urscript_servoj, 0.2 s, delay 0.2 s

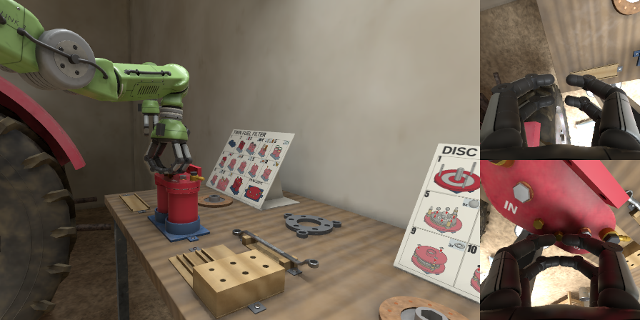R joints -30 -7 64 41 130 133 -147, 442 4 958, -11 -9 -99, 60 -80 0, 7, tips 19 -13 131, 18 10 131, -18 5 129, -18 -7 129. L joints 30 17 45 45 52 -138 98, 529 458 1032, 0 0 -100, -24 -97 0, 15, tips 19 15 131, 18 -16 131, -18 -15 131, -18 16 131. Torso joints 847. Base. Camera 195 -734 1109, 54 83 -14, 84 -54 2
servoj([-0.5190, -0.1233, 1.1097, 0.7133, 2.2630, 2.3293, -2.5601]) # right
rq_move(240) # right
set_thumb([0.019, -0.013, 0.131]) # right
set_index([0.018, 0.010, 0.131]) # right
set_middle([-0.018, 0.005, 0.129]) # right
set_ring([-0.018, -0.007, 0.129]) # right
servoj([0.5270, 0.2990, 0.7918, 0.7874, 0.9142, -2.4045, 1.7187]) # left
rq_move(225) # left
set_thumb([0.019, 0.015, 0.131]) # left
set_index([0.018, -0.016, 0.131]) # left
set_middle([-0.018, -0.015, 0.131]) # left
set_ring([-0.018, 0.016, 0.131]) # left
set_torso([0.847])
set_base([0.000, 0.000, 0.0000])

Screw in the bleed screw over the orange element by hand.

servoj([-0.5110, -0.1101, 1.0714, 0.7512, 2.2750, 2.3552, -2.3703]) # right
rq_move(255) # right
set_thumb([0.019, -0.005, 0.126]) # right
set_index([0.018, -0.002, 0.124]) # right
set_middle([-0.018, -0.003, 0.125]) # right
set_ring([-0.018, 0.002, 0.125]) # right
servoj([0.5268, 0.3004, 0.7904, 0.7866, 0.9135, -2.4037, 1.7182]) # left
rq_move(224) # left
set_thumb([0.019, 0.016, 0.131]) # left
set_base([0.000, 0.000, 0.0001])
